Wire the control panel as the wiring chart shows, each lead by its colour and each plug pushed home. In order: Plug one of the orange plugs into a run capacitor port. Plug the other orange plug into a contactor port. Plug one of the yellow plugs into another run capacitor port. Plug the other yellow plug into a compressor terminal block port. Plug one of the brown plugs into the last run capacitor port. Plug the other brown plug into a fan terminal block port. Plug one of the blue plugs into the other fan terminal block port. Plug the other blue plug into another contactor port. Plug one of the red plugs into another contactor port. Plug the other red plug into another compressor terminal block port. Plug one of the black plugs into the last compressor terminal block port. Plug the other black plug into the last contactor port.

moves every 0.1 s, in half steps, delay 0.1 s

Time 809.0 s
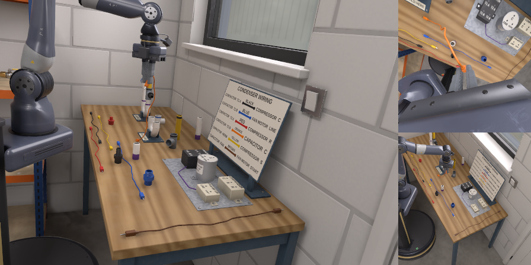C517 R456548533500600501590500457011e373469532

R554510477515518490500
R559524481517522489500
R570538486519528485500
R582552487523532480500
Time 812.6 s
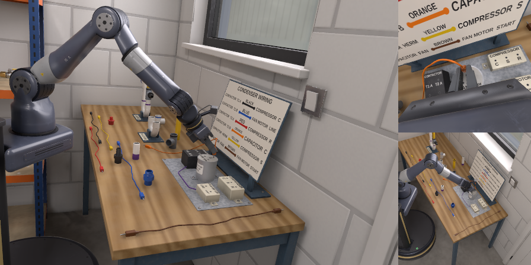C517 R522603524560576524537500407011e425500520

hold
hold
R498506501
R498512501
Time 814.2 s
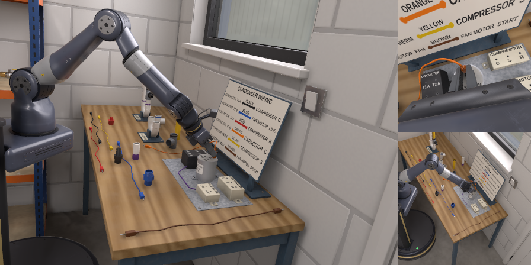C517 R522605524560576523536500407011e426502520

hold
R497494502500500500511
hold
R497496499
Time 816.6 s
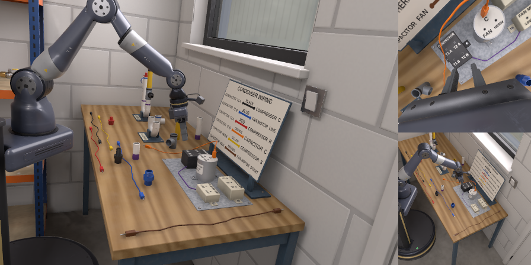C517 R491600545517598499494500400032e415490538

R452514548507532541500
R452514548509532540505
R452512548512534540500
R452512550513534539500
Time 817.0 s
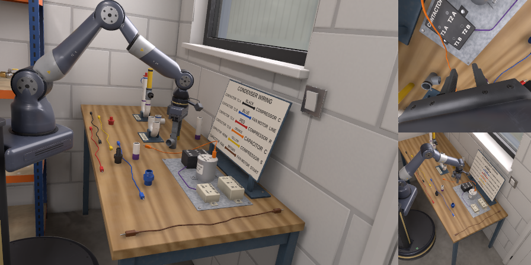C517 R483602554492600502473500404037e419494541

R452512548516534540500
R452514548519532537500
R452514548521534536500
R452514548523534535503
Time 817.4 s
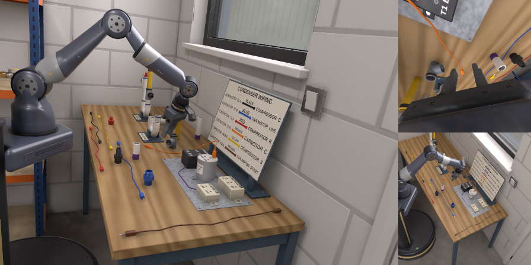C517 R473605565467592520450500414037e424500543

R452514548525532534500
R452516548527532530500
R451518546528534529500
R455524544527528523500
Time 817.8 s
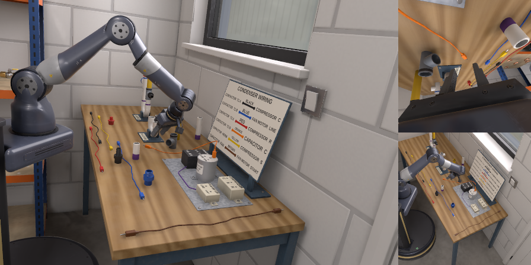C517 R463609576454576545430500429040e428505541

R458532542520520516500
R467534533511512510500
R478536521
R489530509
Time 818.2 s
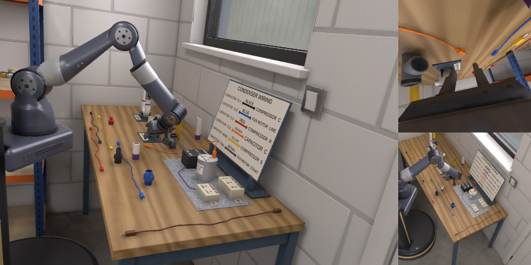C517 R454617584453564561421499439040e432510542

R495520503
R497512499
hold
hold
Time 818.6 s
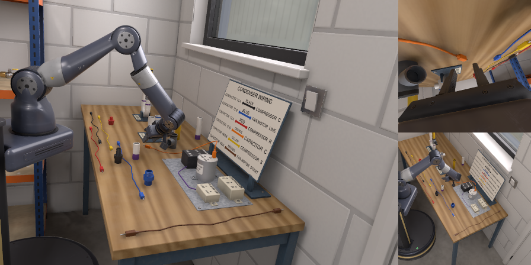C517 R454620584453564561421499439040e433512542

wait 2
R498502501502500499497
R498508501502502499500
R498518501500502500493
R497524499500502500493
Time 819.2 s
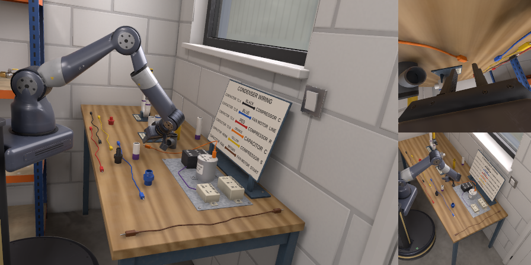C517 R454621585454564561420500440037e434513542

R498524501500504500500
R498520501
R497514499
R499506498
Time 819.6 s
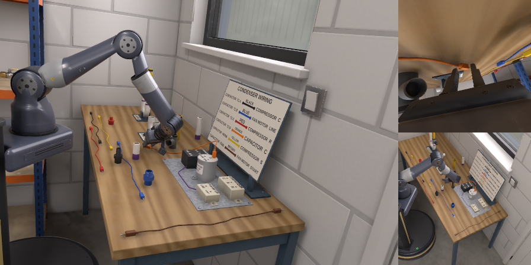C517 R453626585455564562419500441030e435516542

R500502500
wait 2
R500500500
R500498500499502498470
hold
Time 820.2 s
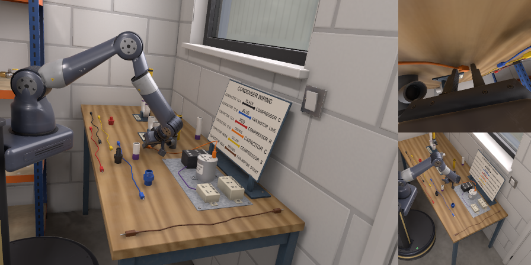C517 R453627585455564562419500442024e436517542

hold
hold
hold
hold
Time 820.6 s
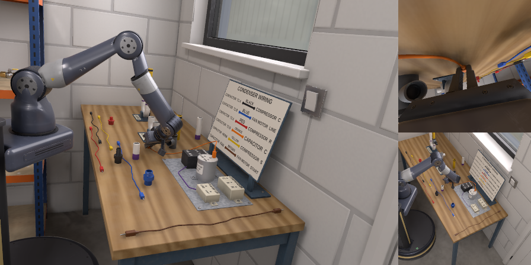C517 R454627585455564562419500442011e435516542

R499498498
R499488498
R498474497500498500500
R501454483496496498500
R505442468491490494500
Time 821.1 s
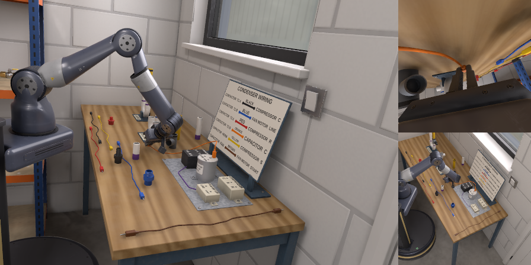C517 R454621583455565561419500441011e433512541

R508440457483480485500
R508444454476472478500
R507448452473468472500
R509450451470466469500
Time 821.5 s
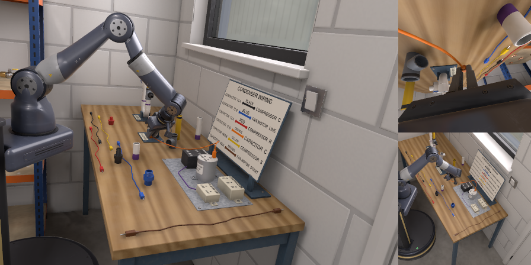C517 R456611575456578545429501429011e427503541

R509454451472466468500
R509456451477466468500
R512454449478466466500
R515456450480466465500
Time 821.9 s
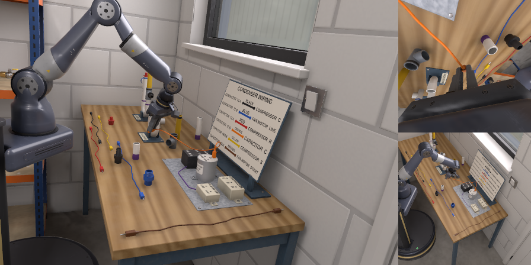C517 R458601564469593519450501413011e415491542

R521460451483466463500
R528462451485466462500
R537466454488468463500
R543472460490468463500
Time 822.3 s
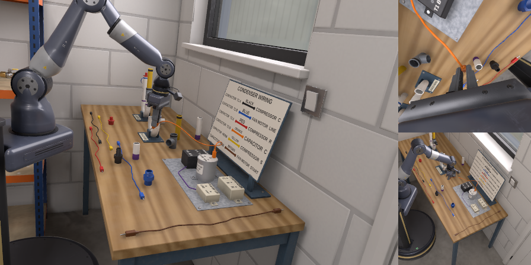C517 R464592553494600502474500403011e403482540

R549480466494468461500
R555488471496468460500
R564494478497466459500
R566500484500466460500
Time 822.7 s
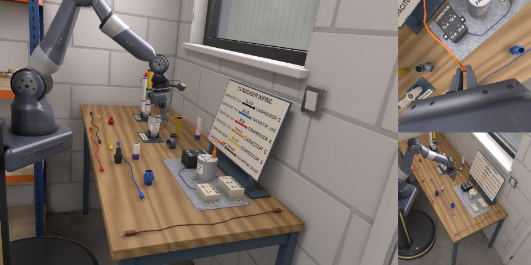C517 R475589546522598500498500400011e397478537

R559504488504470462500
R549506492505474468500
R541506493505480475500
R533504495504484481500
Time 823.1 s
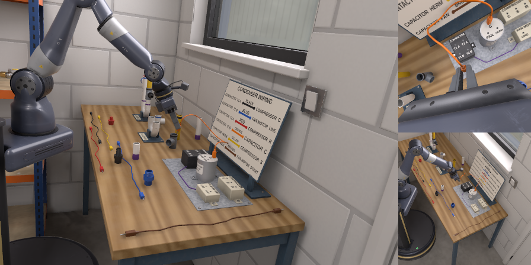C517 R487590544546588510520500402011e399479534

R527504497504486483500
R524504496504486483500
R524506496503488486500
R525506498504488488500
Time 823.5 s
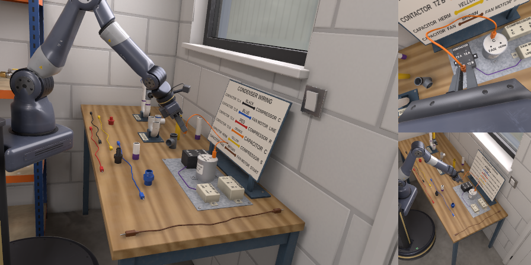C517 R493591543555582517530500405011e402481532

R531508497504490488500
R536516496503492491500
R533530503501494494500
R527542504
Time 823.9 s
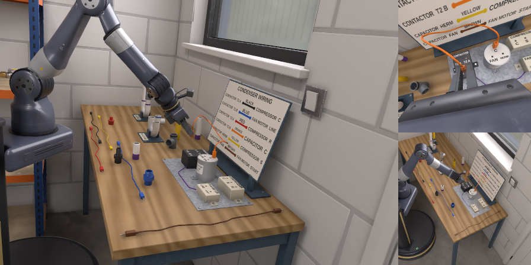C517 R500594542559577523536500407011e408485530

R515544505
R507538503
R499526503
R498516501
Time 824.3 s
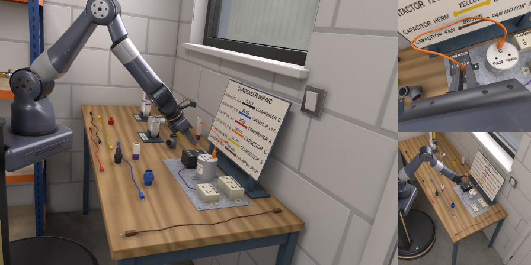C517 R504603543559577524537500407011e416491530

R498506501
hold
R498500501502500499500
hold
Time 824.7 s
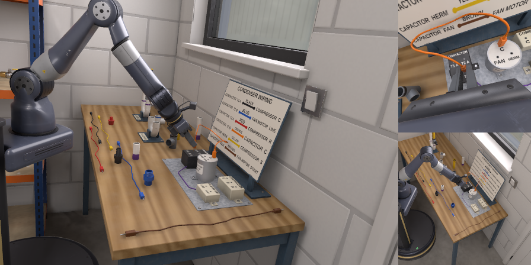C517 R503605543559577524537500407011e417492530

R499498498
hold
hold
R498504501
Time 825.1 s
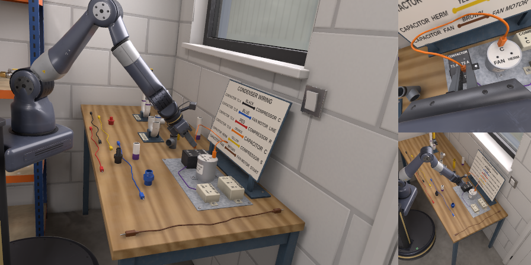C517 R503605543560577524537500407011e417492530

R497510499
R499516498
R499518498
R500516500
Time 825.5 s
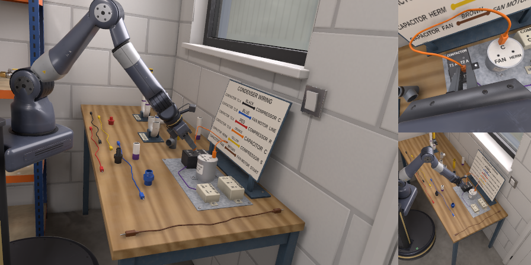C517 R503608543560577524537500407011e419494530

R498510501
R498504501
hold
hold
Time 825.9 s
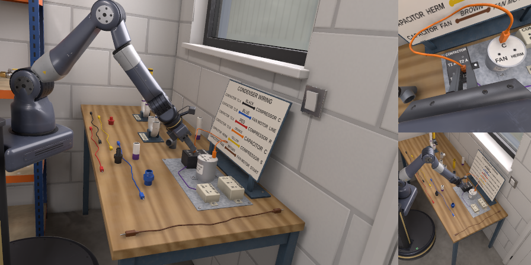C517 R503609543560576524537500407011e420494530

R498508501
R498514501498500501500
R498520501
R498524501499500503500
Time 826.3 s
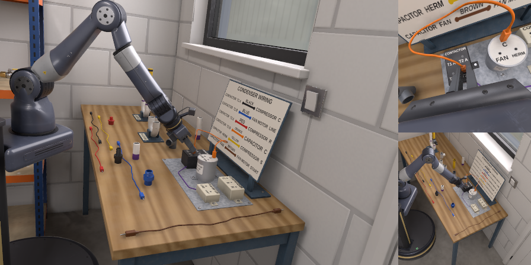C517 R503610543560577524537500407011e421495530

R500526500
R500524500498500504500
hold
hold
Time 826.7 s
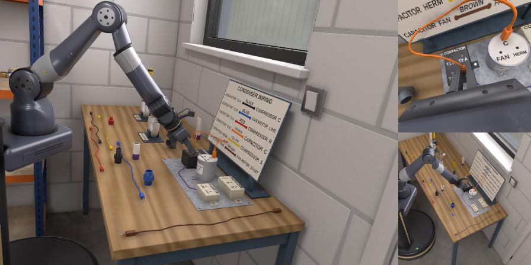C517 R503611543560576524537500407011e422496530

R498518501
R498510501
R498502501
R498496501
R498494501
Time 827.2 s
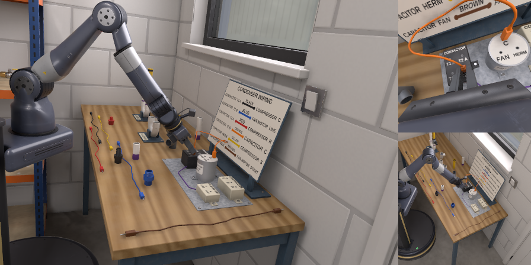C517 R504611543559577523537500407011e421496530

hold
hold
R498494501500500500511
hold
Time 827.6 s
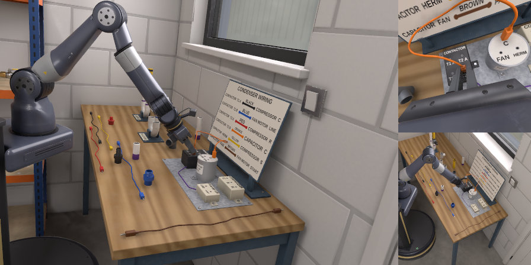C517 R504611543558578523537500407011e421495530

hold
hold
R499498498
R493490497
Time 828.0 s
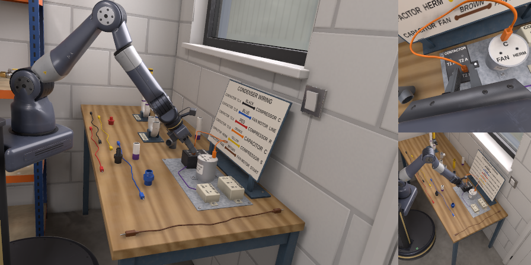C517 R503611543558578523537500407022e421495530

R488480496
R475472495
R463468495
R451468501501498502500
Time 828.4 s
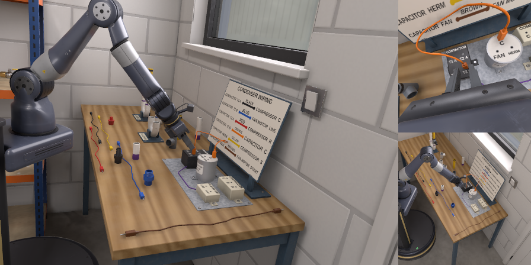C517 R499605542558578523537500407022e415490530

R443476508499496503500
R447486510495490508500
R454494511494486513503
R460498509492482517500
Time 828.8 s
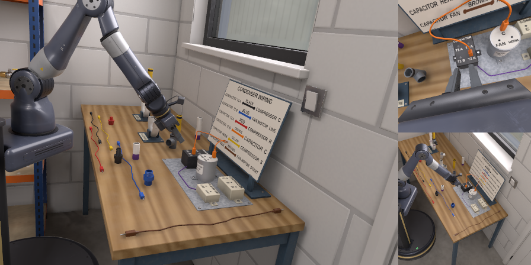C517 R489602544554581525542500409022e409485530

R463502510490480518505
R460502512485474521500
R452504514483470525500
R449506517480468527500
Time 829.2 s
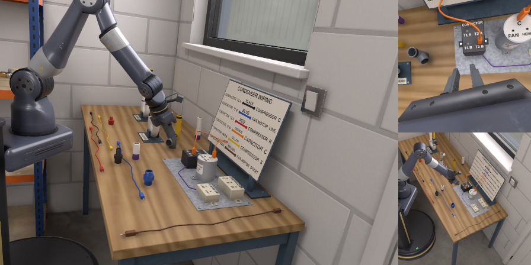C517 R480602546537589525557500418027e406483531

R444508517477464527504
R444506517474462526500
R443506518471464526500
R445508519471464521500
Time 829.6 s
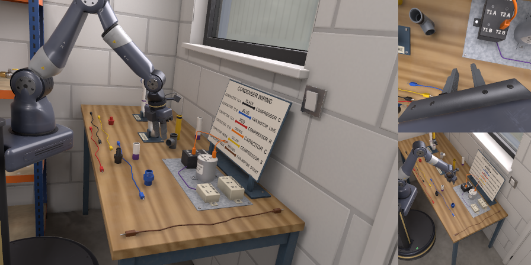C517 R469603550512598515577500436031e405482535

R445508519470464520505
R443508518467464519500
R445506519467464515500
R444508520467464512500
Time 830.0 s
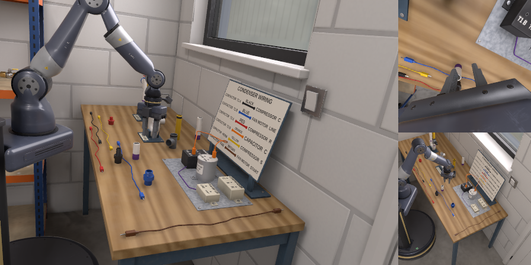C517 R455605554496599489593499462036e404483545

R443508518467464512503
R444508517466464510500
R444508520464464507500
R444508520464466504500
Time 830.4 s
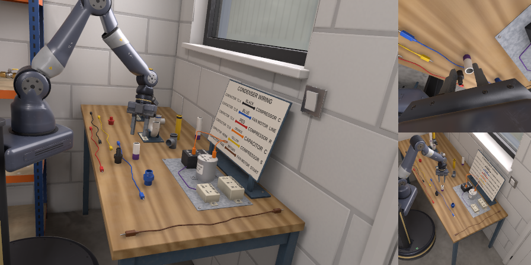C517 R445607558495594466599500486039e402483553

R444508520463464502500
R443510518464464500500
R443512518465464497500
R444514517465464494500
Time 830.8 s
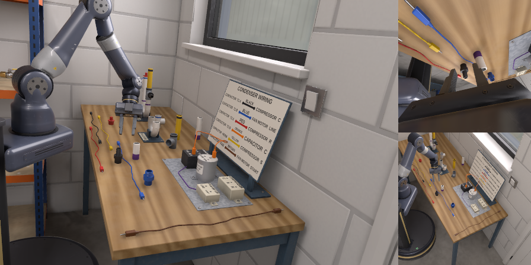C517 R431609562510579440599500517039e396487570

R443518518467466493500
R444524517476474492500
R450532515484482494500
R468536509
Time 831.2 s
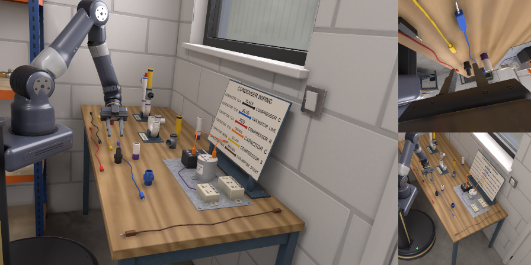C517 R421613566527566430593500536039e391493583

R483534504498498501500
R494526502
R498516501
R499508498
